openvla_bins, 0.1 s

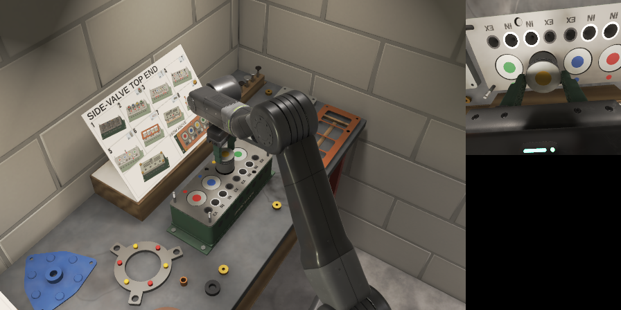R -24 -8 1367, -1 70 71, -56 59 -58, 56. Base. Camera 1149, 0 -70 -71

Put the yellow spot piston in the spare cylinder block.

128 133 133 128 128 128 106 128 128 128
